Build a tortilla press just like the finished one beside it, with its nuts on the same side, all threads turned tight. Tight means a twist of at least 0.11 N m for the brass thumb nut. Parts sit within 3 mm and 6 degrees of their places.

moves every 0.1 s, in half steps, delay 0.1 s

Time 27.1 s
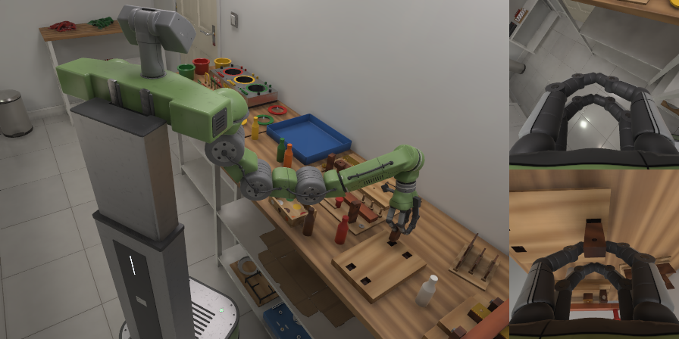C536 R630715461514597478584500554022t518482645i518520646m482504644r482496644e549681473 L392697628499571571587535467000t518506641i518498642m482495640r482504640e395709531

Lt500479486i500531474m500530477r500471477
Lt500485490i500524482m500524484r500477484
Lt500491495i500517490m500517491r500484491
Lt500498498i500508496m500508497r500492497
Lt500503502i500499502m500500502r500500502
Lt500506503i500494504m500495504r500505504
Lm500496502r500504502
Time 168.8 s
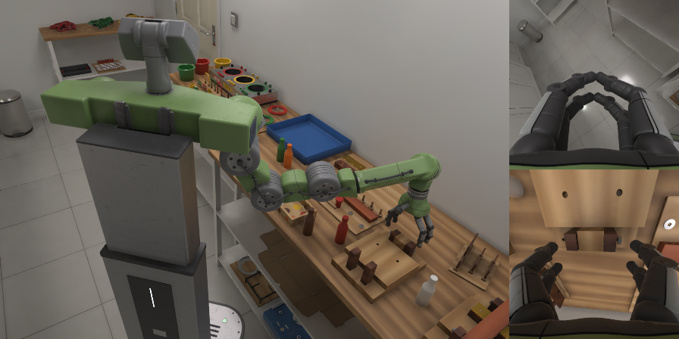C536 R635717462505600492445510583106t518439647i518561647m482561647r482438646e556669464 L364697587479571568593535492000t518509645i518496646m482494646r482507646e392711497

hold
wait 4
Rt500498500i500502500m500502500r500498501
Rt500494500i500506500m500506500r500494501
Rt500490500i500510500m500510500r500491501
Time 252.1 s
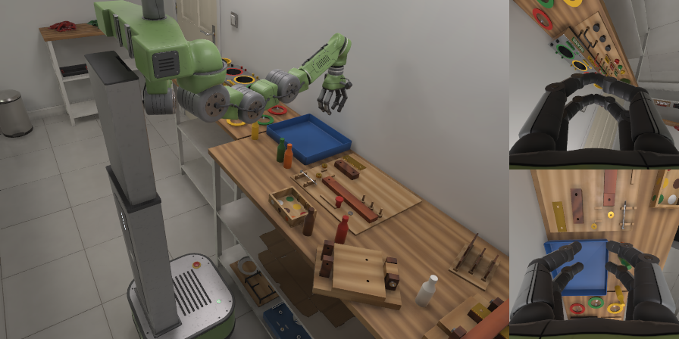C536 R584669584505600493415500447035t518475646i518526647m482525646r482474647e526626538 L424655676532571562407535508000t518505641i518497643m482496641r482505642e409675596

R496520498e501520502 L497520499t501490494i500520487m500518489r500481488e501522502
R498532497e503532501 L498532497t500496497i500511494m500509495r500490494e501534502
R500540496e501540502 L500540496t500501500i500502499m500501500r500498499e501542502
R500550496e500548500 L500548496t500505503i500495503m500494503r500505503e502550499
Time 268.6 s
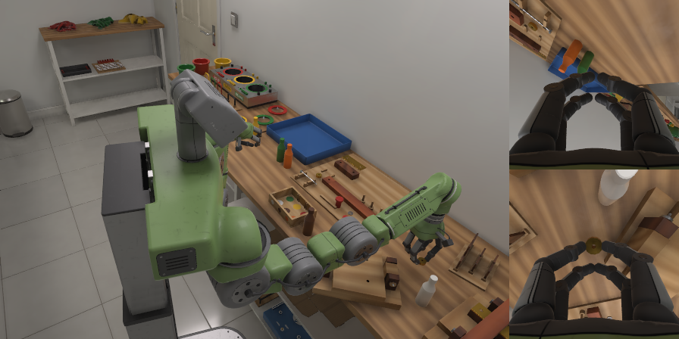C536 R635719436502600492404500471020t518482646i518518646m482507642r482494642e567673407 L506700568548571551412535533002t518511643i518493646m482490644r482510644e470720495

Lt500463470i500546448m500546451r500453451
Lt500470477i500541459m500540463r500460462
Lt500477483i500536469m500534473r500466472
Lt500483488i500529477m500527480r500473480
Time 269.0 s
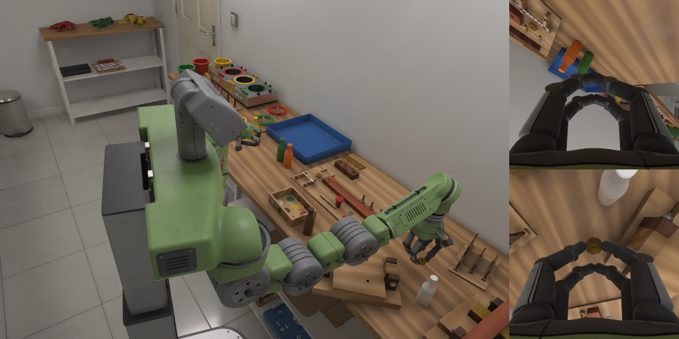C536 R635719436502600492404500471020t518482646i518518646m482507642r482494642e567673407 L506700568548571551412535533000t518506640i518496643m482495641r482505641e470720495

Lt500489493i500522485m500520487r500480487
Lt500495497i500514492m500512494r500488494
Lt500501500i500505498m500503499r500496499
Lt500506503i500496503m500494503r500505503
Lm500495503
hold
Lt500482491i500524484m500524486r500476485
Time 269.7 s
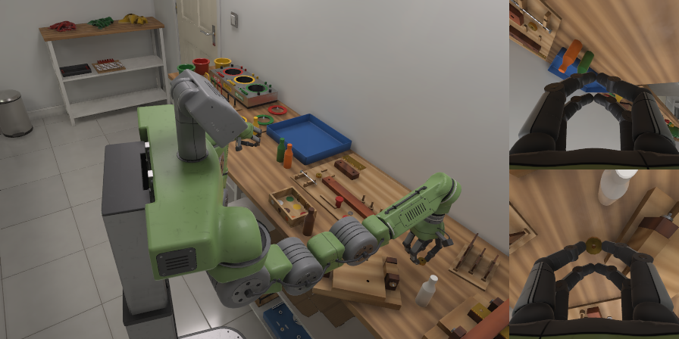C536 R635719436502600492404500471020t518482646i518518646m482507642r482494642e567673407 L506700568548571551412535533003t518512643i518493646m482490644r482509644e470720495

Lt500466477i500543459m500544462r500457462
Lt500463470i500545448m500546451r500455451
Lt500470477i500540459m500540462r500461463
Lt500477483i500535469m500534472r500467473
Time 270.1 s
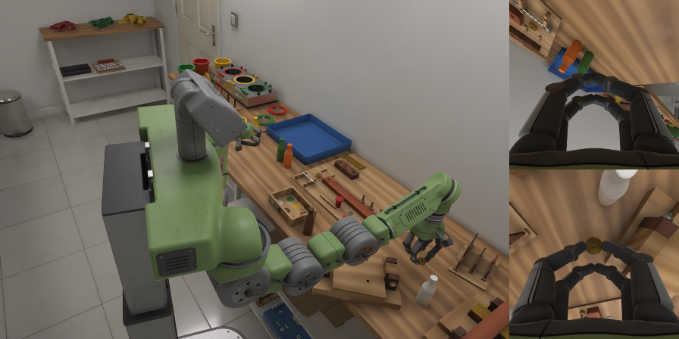C536 R635719436502600492404500471020t518482646i518518646m482507642r482494642e567673407 L506700568548571551412535533000t518506640i518497643m482495641r482505641e470720495

Lt500483488i500529477m500527480r500474481
Lt500489493i500522485m500520487r500481488
Lt500495497i500514492m500512494r500488494
Lt500500501i500505498m500504499r500497499
Lt500506503i500495503m500495503r500506504
Li500496503m500495503
hold
Lt500491496i500513493m500513494r500487494
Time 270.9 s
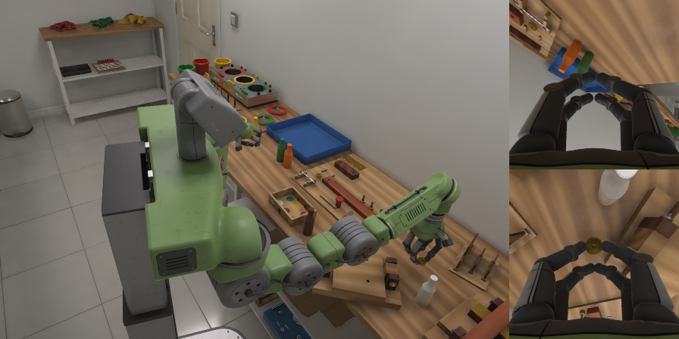C536 R635719436502600492404500471020t518482646i518518646m482507642r482494642e567673407 L506700568548571551412535533003t518512643i518493646m482490644r482510644e470720495

Lt500473484i500536472m500536474r500463474
Lt500462471i500547449m500548452r500452452
Lt500466474i500543454m500543457r500456456
Lt500473480i500539464m500538467r500462466
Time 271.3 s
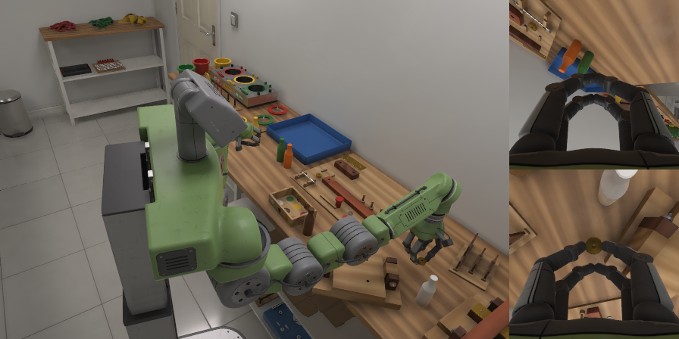C536 R635719436502600492404500471020t518482646i518518646m482507642r482494642e567673407 L506700568548571551412535533000t518506641i518496643m482495641r482505642e470720495

Lt500479486i500533473m500531476r500468475
Lt500485490i500526481m500524483r500475482
Lt500491494i500519488m500516489r500483489
Lt500498498i500510495m500508496r500492495
Lt500503502i500501501m500499501r500501501
Lt500505503i500496503m500495503r500505503
Lt500504502
Lt500495497i500508495m500507496r500493496
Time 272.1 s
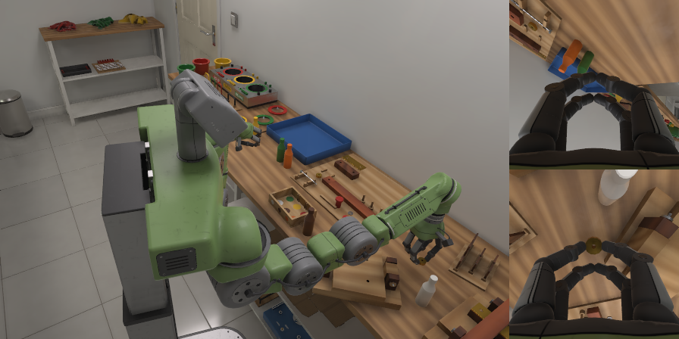C536 R635719436502600492404500471020t518482646i518518646m482507642r482494642e567673407 L506700568548571551412535533001t518511643i518494646m482491644r482509644e470720495

Lt500476485i500532474m500532477r500468476
Lt500464472i500546451m500546455r500454454
Li500543454r500457457
Lt500473480i500538464m500537468r500463467
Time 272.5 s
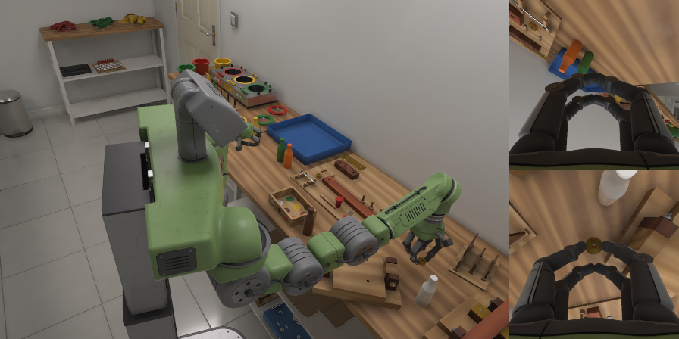C536 R635719436502600492404500471020t518482646i518518646m482507642r482494642e567673407 L506700568548571551412535533000t518507640i518497643m482495641r482505641e470720495

Lt500479485i500532473m500531476r500469476
Lt500485490i500526481m500524483r500476483
Lt500491494i500518488m500516490r500483490
Lt500497498i500510495m500508496r500491496
Lt500502501i500501500m500500501r500500501
Lt500505504i500495504m500495504r500505504
Lt500504503i500496503
hold
Lt500484491i500523485m500522486r500477486
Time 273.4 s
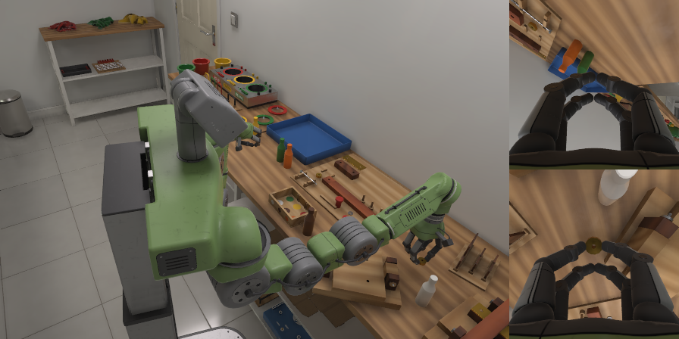C536 R635719436502600492404500471020t518482646i518518646m482507642r482494642e567673407 L506700568548571551412535533003t518512644i518493646m482491644r482509645e470720495

Lt500468478i500542462m500542464r500458464
Lt500463470i500545448m500546451r500454450
Lt500470477i500540459m500540462r500460461
Lt500476482i500535468m500534471r500466471
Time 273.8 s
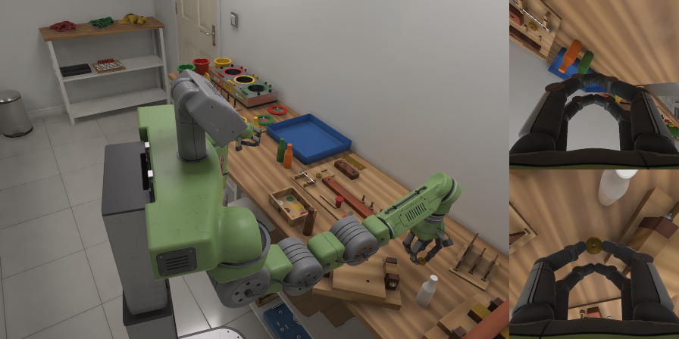C536 R635719436502600492404500471020t518482646i518518646m482507642r482494642e567673407 L506700568548571551412535533000t518506641i518496643m482495641r482505641e470720495

Lt500482488i500529477m500528480r500472480
Lt500488493i500522485m500520487r500480487
Lt500494497i500515492m500513493r500487493
Lt500500501i500506498m500504499r500495498
Lt500506503i500497503m500495503r500504503
Li500496503m500495503r500505503
hold
Lt500484492i500522486m500522488r500479487
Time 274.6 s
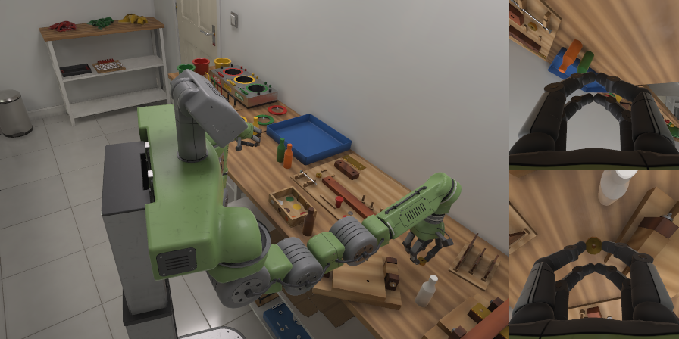C536 R635719436502600492404500471020t518482646i518518646m482507642r482494642e567673407 L506700568548571551412535533002t518511643i518493646m482491644r482509644e470720495

Lt500468478i500542462m500542465r500458465
Lt500463470i500546448m500546451r500454451
Lt500470476i500541458m500540461r500460461
Lt500476482i500536467m500534471r500466471
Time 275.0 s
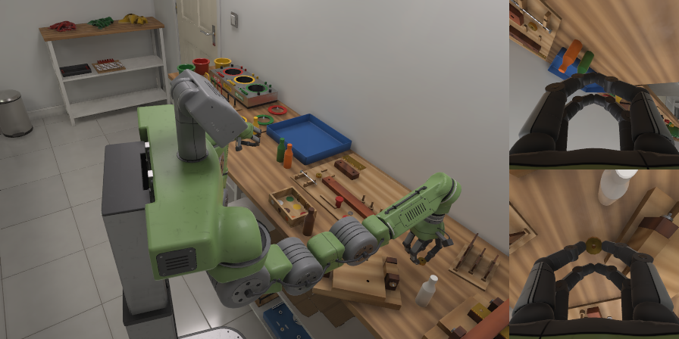C536 R635719436502600492404500471020t518482646i518518646m482507642r482494642e567673407 L506700568548571551412535533000t518505640i518497643m482496641r482504641e470720495

Lt500483488i500530476m500528479r500472479
Lt500489493i500523484m500520487r500480487
Lt500494497i500515491m500513493r500487493
Lt500499500i500506497m500504498r500496498
Lt500505503i500497503m500495503r500505503
Lt500505502i500496503m500495503r500505503
Lt500504502
Lt500485492i500522485m500522487r500478487
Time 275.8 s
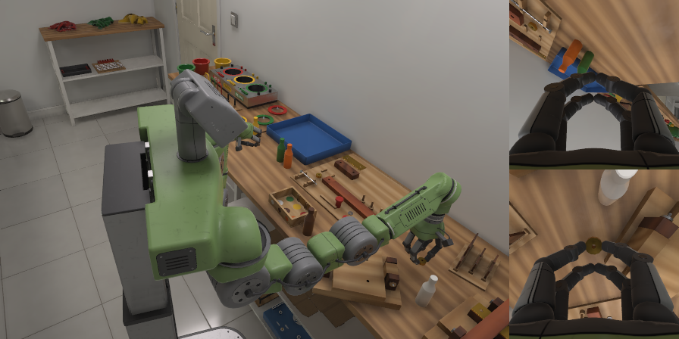C536 R635719436502600492404500471020t518482646i518518646m482507642r482494642e567673407 L506700568548571551412535533002t518511643i518494646m482491644r482509644e470720495

Lt500468479i500542462m500542465r500458465
Lt500463470i500545448m500546451r500454451
R497490495 L506498499t500468473i500542454m500542457r500458457
R496470493504502500500 L527498502t500482486i500529475m500528477r500472477
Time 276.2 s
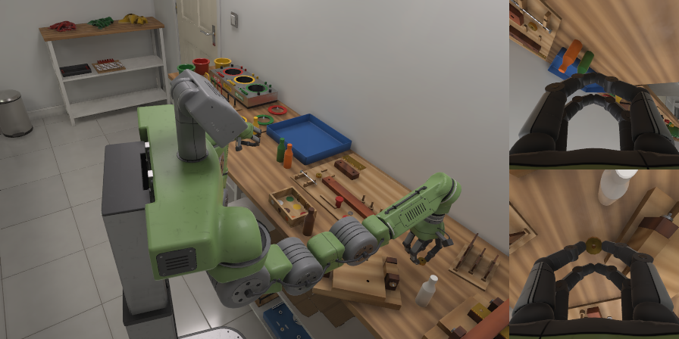C536 R635719436502600492404499471020t518482646i518518646m482507642r482494642e567673407 L506700568548571551412535533000t518505640i518497643m482495641r482504640e470720495

R491448489511506498500 L555500507t500505500i500499498m500500499r500501499
R483432475523514496500t500513495i500484494 L589504505t500520505i500479505m500480506r500520506
R477428462536520495500 L614504500t500519505i500478506m500480506r500521506
R472440454545524497500e467506424 L625506491t500513504i500483505m500484505r500516505
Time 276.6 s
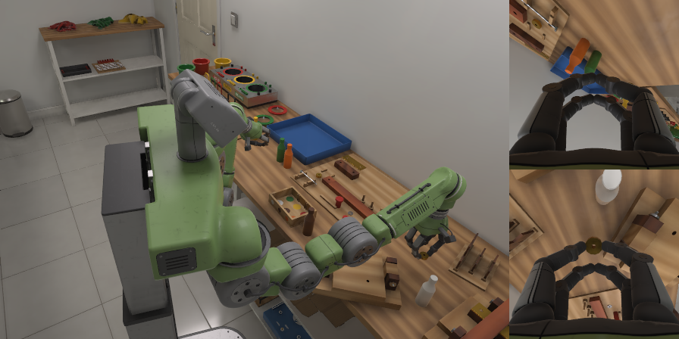C536 R633705433506600507402507480020t518482646i518518646m482507642r482494642e564672399 L524701570548572551412535533022t518520644i518483646m482482645r482518645e479720498

R469458451549526501500e457508421 L629506482500500500500t500502502i500495502m500495502r500505502
R470472453550526503500e457522423 L629508474498500501500t500498502i500501500m500501501r500499501e541500503
R471480455550524505500 L627510466497500502500t500497501m500503500r500497500
R470488457551524507500 L624510459494500506500t500497501i500503499r500497500
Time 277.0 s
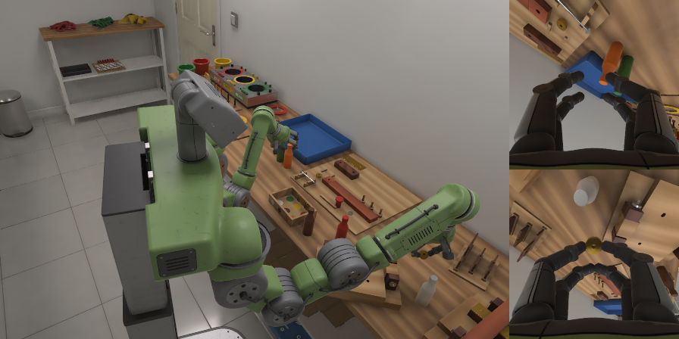C536 R628699425510593537401511499020t518482646i518518646m482507642r482494642e554677383 L548703566547573550412535532029t518522646i518478648m482477647r482523647e493718497

R472494456552524509500 L621510449492500507500m500502500
R472500456553520510500e478526464 L619510441491500508500t500498500m500502500r500498500e578480491
R470504457552518513500e479512468 L613510432489500509500i500502500m500502500e579476488
R471510459552518513500 L609510426487500510500t500499500r500498500
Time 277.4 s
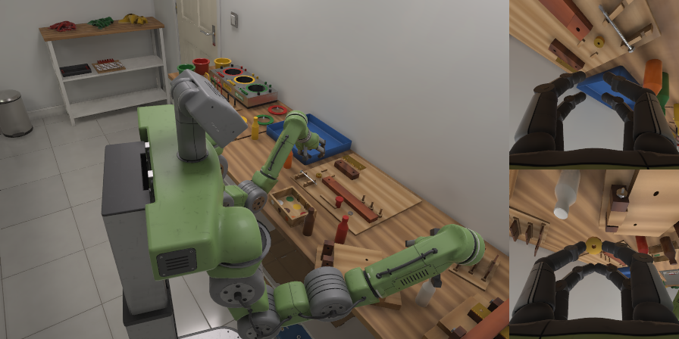C536 R622697417512574566401501517020t518482646i518518646m482507642r482494642e544686371 L574706555542578546410531530024t518520646i518480647m482480647r482520647e509713495

R469516460554518512500 L603508420487500510500t500499500
R470522462553516515500 L595510413487500510500m500501500
R471528464552512518500 L589510407486500511500t500499500
R473538467552508520500 L582510400484500512500i500501499m500501500r500499500
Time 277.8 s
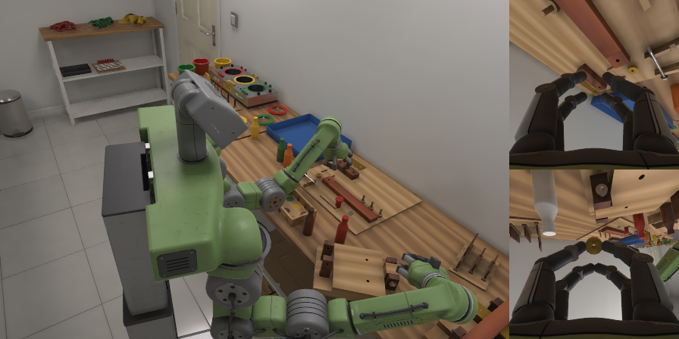C536 R616700410516546587405482527020t518482646i518518646m482507642r482494642e532697364 L596709538535586538407526526021t518519646i518481647m482481647r482518647e523704488

R474550471551506519500 L577510396484500512500m500501500
R479564480545504517500 L570510391486500511500
R482570490536502513500e491528496 L561510387486500511500e550454459
R490558499520500507500 L551510383484500512500e547454458
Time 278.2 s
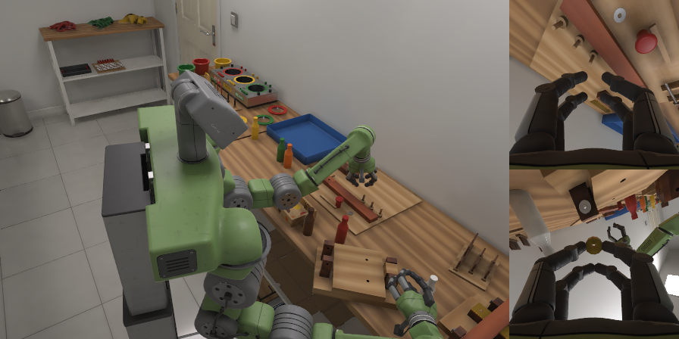C536 R611713405516513598411460520020t518482646i518518646m482507642r482494642e526705362 L614712511524593527404518523020t518518646i518482646m482482647r482518646e534693479

R496538505508500502500 L545510380484500512500e543450456
R496520505 L537510378484500512500
L528508376484500512500
L518508373482500513500
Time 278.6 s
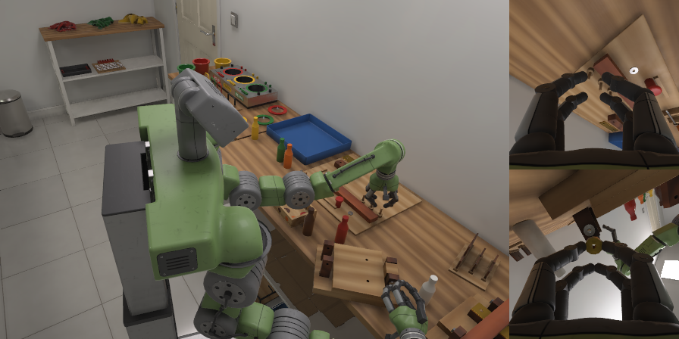C536 R611719405516509598411458518020t518482646i518518646m482507642r482494642e526707362 L622714488516597518403512521020t518518646i518482646m482482647r482518646e542682469

R498496501 L508508372483500515500
L499508373485500514500
L488508379486500511500e512472453
Re503504501 L477506395486500508500e501490460
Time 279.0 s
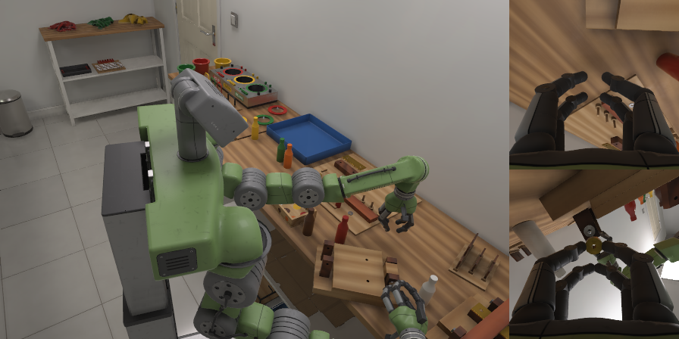C536 R611718405516509598411458518020t518482646i518518646m482507642r482494642e526707362 L624717460505600507402504520020t518518646i518482646m482482647r482518646e545673458

Re503506501 L469504416488500507500e495498468
L467502445491500505500
L471502471
L482500490
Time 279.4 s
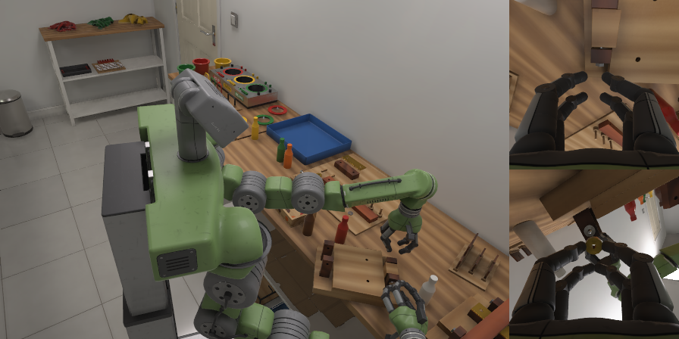C536 R611718405516509598411458518020t518482646i518518646m482507642r482494642e526707362 L618718444501600500402501519020t518518646i518482646m482482647r482518646e543674453

hold
hold
hold
hold
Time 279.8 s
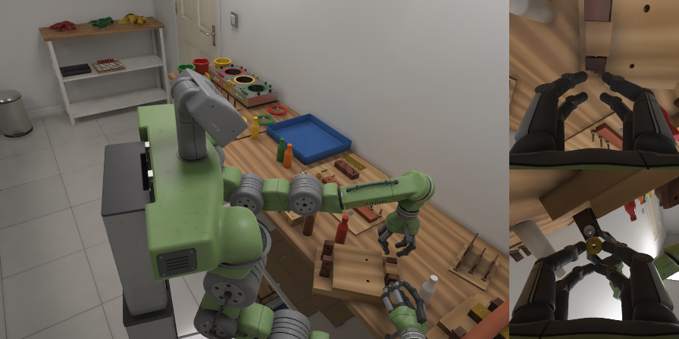C536 R611718405516509598411458518020t518482646i518518646m482507642r482494642e526707362 L617718443501600500402501519020t518518646i518482646m482482647r482518646e542674453

hold
hold
R497498502
R498498504 L495498503
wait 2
R497498502 L497498502
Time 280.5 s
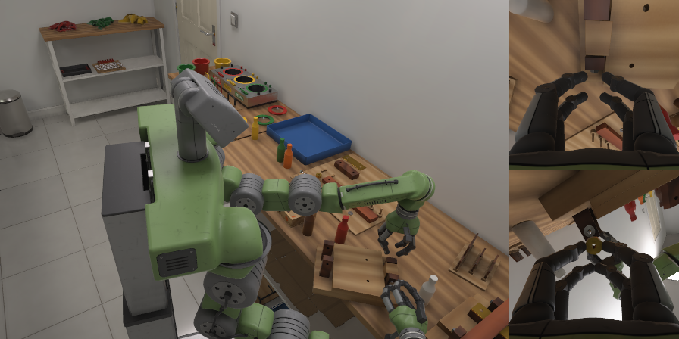C536 R611718406516509598411458518020t518482646i518518646m482507642r482494642e526707362 L617718443501600500402501519020t518518646i518482646m482482647r482518646e542674453

hold
L497504502501498502500
L497518507
L498530508499500503500
L497532507
L497524502
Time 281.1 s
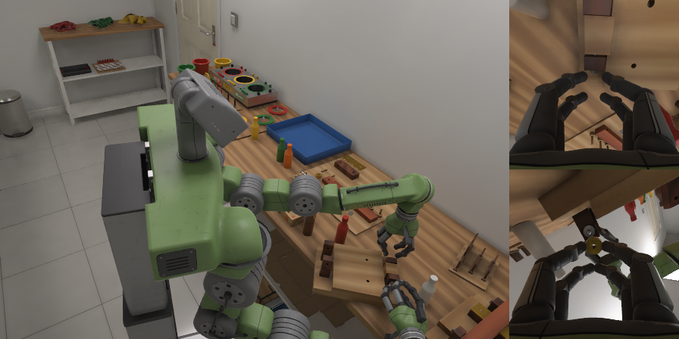C536 R611718406516509598411458518020t518482646i518518646m482507642r482494642e526707362 L617723444499600500402499519020t518518646i518482646m482482647r482518646e543676454

L495514496
L495504496
hold
Lt500498500i500504499m500505499r500496499
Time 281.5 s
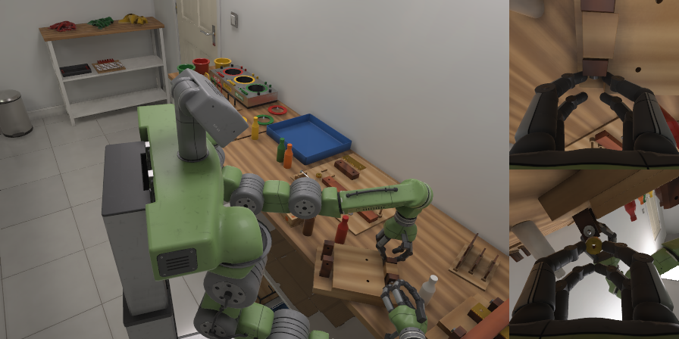C536 R611718406516509598411458518020t518482646i518518646m482507642r482494642e526707362 L617725443499600500402499519020t518518646i518482646m482482647r482518646e542678453

Lt500491497i500513496m500514495r500486495
L496498500t500498500i500502500m500503500r500497500
Lt500497501i500502501m500502501r500498501
Lt500503501i500496501m500500502r500501502
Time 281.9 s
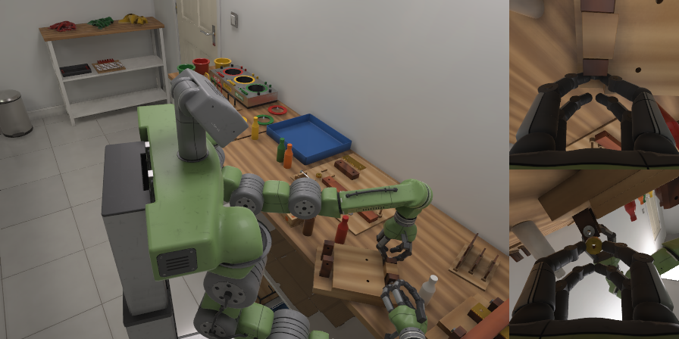C536 R611718406516509598411458518020t518482646i518518646m482507642r482494642e526707362 L617725443499600500402499519013t518515646i518486646m482489646r482511645e542678453

Li500497501m500503501r500498501
Lm500504500r500496500
Lm500504500r500496500
Lm500505500r500496500
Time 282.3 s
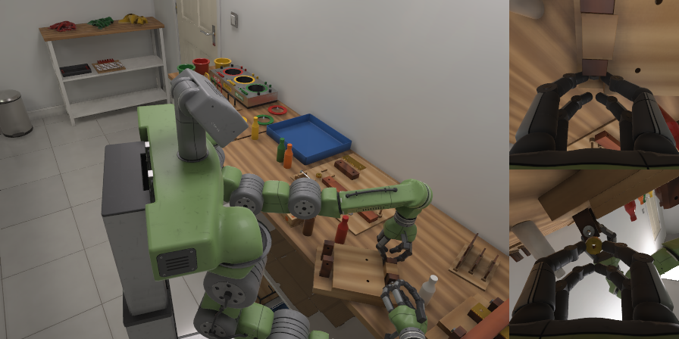C536 R611718406516509598411458518020t518482646i518518646m482507642r482494642e526707362 L617725443499600500402499519017t518517646i518484647m482492646r482509646e542678453

Lr500496500
Lt500487495i500519492m500517491r500483491
Lt500499500i500501500m500502500r500499500
Lt500500501i500500501r500498500
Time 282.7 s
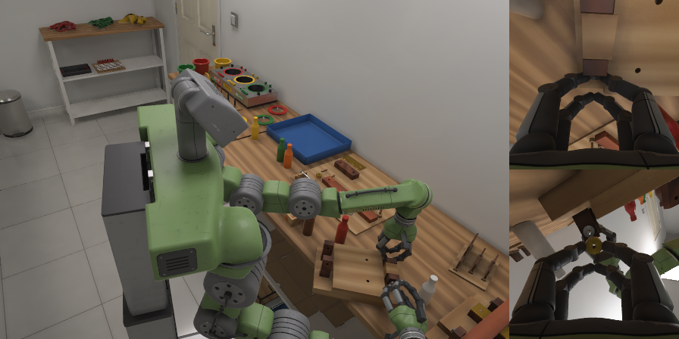C536 R611718406516509598411458518020t518482646i518518646m482507642r482494642e526707362 L617725443499600500402499519010t518514645i518488645m482495646r482506646e542678453

Lt500487495i500518492m500522488r500479489
Lt500471484i500540474m500541468r500459469
Lt500472483i500539473m500541467r500459468
Lt500478489i500531482m500534477r500466478
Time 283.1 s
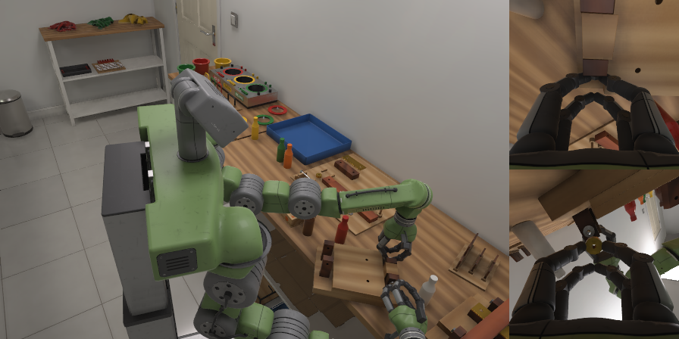C536 R611718406516509598411458518020t518482646i518518646m482507642r482494642e526707362 L617725443499600500402499519007t518512645i518489645m482496646r482505646e542678453

Lt500479489r500467478
Lt500478489i500532481m500535476r500466477
Lt500477488i500533480m500536475r500465476
Lt500476487i500534479m500537474r500464475
Lt500475486i500535477m500538472r500463473
Li500536477m500539471r500462472
Lt500474485i500537476m500540470r500461471
Lt500473484i500539474m500541468r500459469
R499502505 Lt500472483i500539472m500542466r500459467
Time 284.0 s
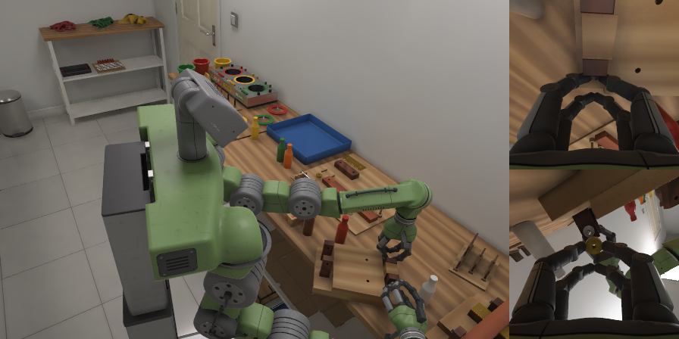C536 R611718406516509598411458518020t518482646i518518646m482507642r482494642e526707362 L617725443499600500402499519007t518512645i518489645m482496646r482505646e542678453

R499510510 Lt500471482i500540471m500542465r500458466
R500514512498498501500 Li500541470m500543464r500457465
R500512512 Lt500470481i500542468m500544462r500456463
R501508509 Lt500469480i500543467m500545461r500455462
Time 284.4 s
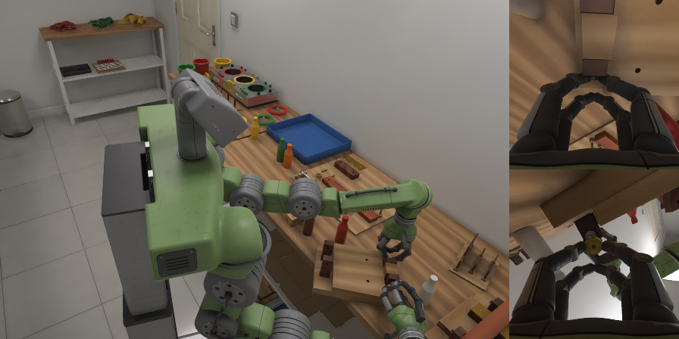C536 R612721408515510598411458518020t518482646i518518646m482507642r482494642e527708362 L617725443499600500402499519007t518512645i518489645m482496646r482505646e542678453

R498506508 Li500544466m500546460r500455461
R498502508 Lt500468479i500545465m500546458r500454460
Lt500467478i500546463m500547456r500453458
R499498505 Li500546462r500453456
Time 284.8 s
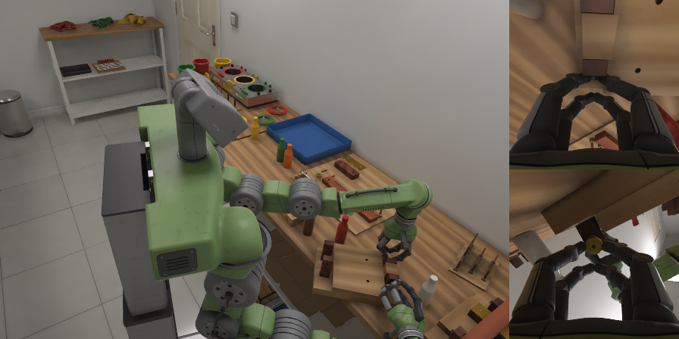C536 R612722409515510598411458518020t518482646i518518646m482507642r482494642e527709363 L617725443499600500402499519007t518512645i518489645m482496646r482505646e542678453

Lt500466477i500547461m500548454r500452455
R498500504 Lt500465475i500548458m500549451r500451452
R498502504 Lt500461470i500551451m500552443r500449445
R499502505501500506500 Li500552450m500552442r500448444
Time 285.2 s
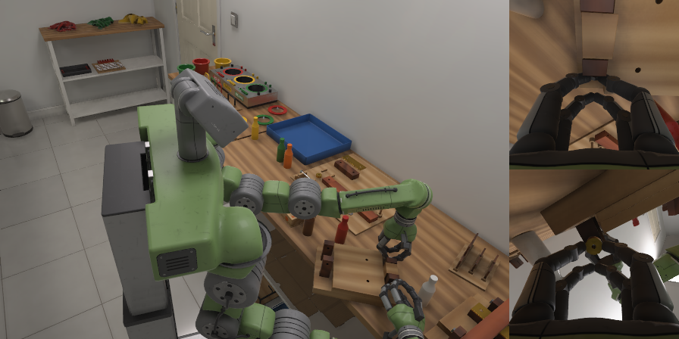C536 R612723409515510598411458518020t518482646i518518646m482507642r482494642e527709363 L617725443499600500402499519006t518511645i518489645m482496646r482505646e542678453

R501500506503500512500 Li500552449
R501498506504500514500
R500498504504500514500
R498498504501500502500
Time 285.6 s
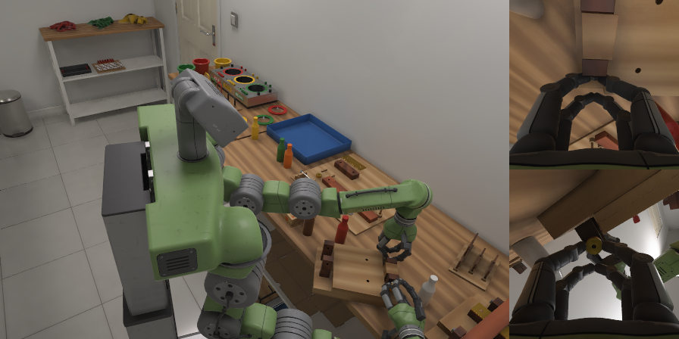C536 R613723410514509599416449517020t518482646i518518646m482507642r482494642e528708363 L617725443499600500402499519006t518511644i518489645m482496646r482505645e542678453

R496496505497500483500
R494496506494500474500
R492496507494500474500
R496496505498500489500
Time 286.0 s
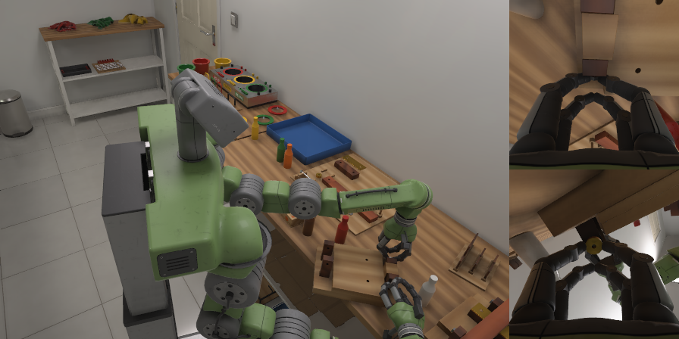C536 R612723411515510598409462518020t519482646i518518646m482507642r482494642e527710363 L617725443499600500402499519006t518511644i518489645m482496646r482505645e542678453

R500498504503500512500
R502500503505500525500
R502500503506500526500
R500500504504500519500
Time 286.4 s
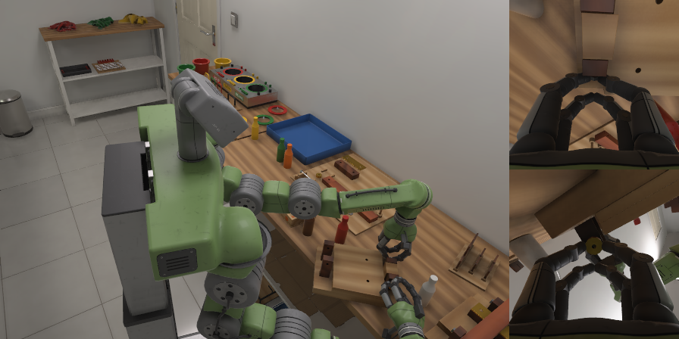C536 R613723411514509599415450517020t518482646i518518646m482507642r482494642e528709363 L617725443499600500402499519006t518511644i518489645m482496646r482505645e542678453

hold
hold
Rt500511496i500485496m500496499
Rt500505498i500493498m500498499r500502499
Rt500499500i500500499m500501500r500499500
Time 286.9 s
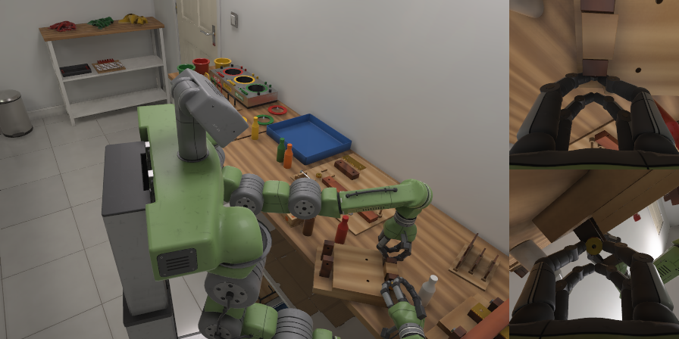C536 R613723412513509599417447516020t518482646i518519647m482507643r482494642e529709363 L617725443499600500402499519006t518511644i518489645m482496646r482505645e542678453

Ri500501500
Rt500498500i500502500m500502500r500498500
Rt500498500i500502500m500502500r500498500
Rt500496500i500504500m500504500r500496500
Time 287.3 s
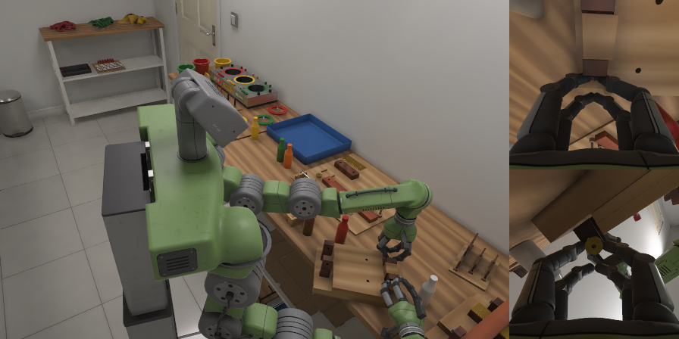C536 R613723412513509599417447516025t518480646i518521646m482509643r482492642e529709363 L617725443499600500402499519006t518511644i518489645m482496646r482505645e542678453

Ri500503500
Rt500499500m500508502r500490502
Rm500510503r500489503 Lt501462472i499552448
Rt500500501m500509503r500490503
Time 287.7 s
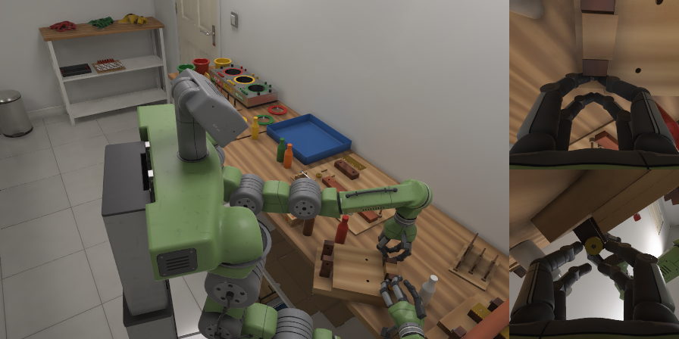C536 R613723412514509599417447516030t518477646i518524647m482516644r482484644e529709363 L617725443499600500402499519006t518511644i518489645m482496646r482505645e542678453

Rt500499500m500506502r500494502
Rm500504501r500496501
Rr500498501
hold
Ri500499500
R497496502493498492500t500502499i500496499m500497499r500503499
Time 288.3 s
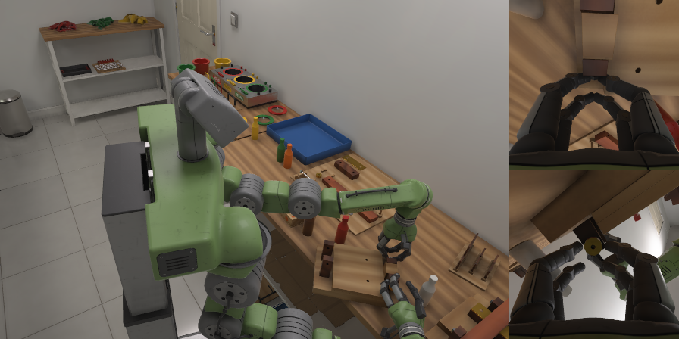C536 R613723412514509599417447516031t518476646i518524647m482523646r482477646e529709363 L617725443499600500402499519006t519511644i518489645m482496646r482505645e542678453

R494494501485494479500t500500501i500499500m500501500r500500501
R492492502474492464500t500503500i500496499m500496500r500505499
R491492505467490452500t500500501i500502501m500501501r500499501
R490494506465492449500r500499500e484496507
